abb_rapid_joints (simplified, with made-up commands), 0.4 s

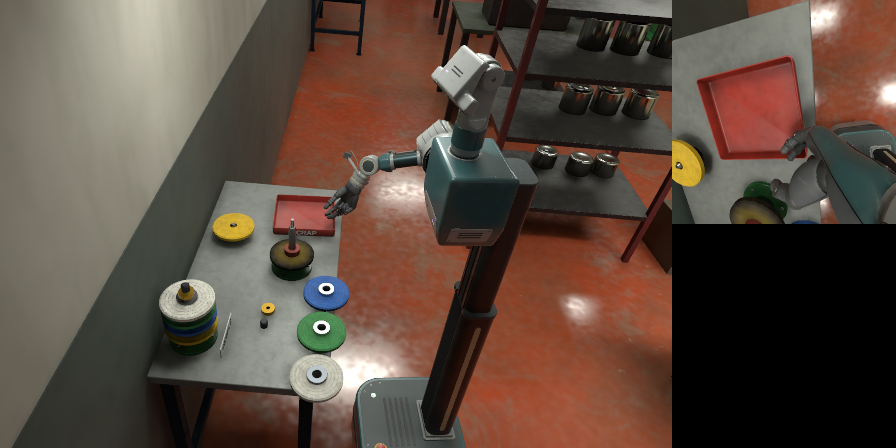R joints -48 44 30 101 81 -45 112, 326 -451 109, 79 51 -34, -17 -35 -92, 39, tips 15 29 124, 21 85 125, 4 82 126, -10 40 66, -21 39 60. Torso joints 855. Base. Camera 462 1032 1246, -9 -77 -63, -100 6 6
MoveAbsJ [-48.4,44.0,30.1,100.7,80.7,-44.8,111.9], v10, fine, tool0;
g_MoveTo 39.4;
Set_thumb [15.4,29.2,124.2];
Set_index [21.1,85.4,125.1];
Set_middle [4.2,81.9,125.8];
Set_ring [-9.8,40.5,66.1];
Set_little [-21.5,38.8,59.8];
Set_torso [854.6];
Set_base [0.0,0.0,0.0];

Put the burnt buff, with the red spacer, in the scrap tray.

MoveAbsJ [-47.9,44.2,29.3,100.9,80.5,-44.8,111.6], v20, fine, tool0;
g_MoveTo 39.3;
Set_thumb [15.8,29.1,123.9];
Set_index [21.1,85.2,125.1];
Set_little [-21.1,39.3,59.5];
Set_base [0.0,0.4,0.0];
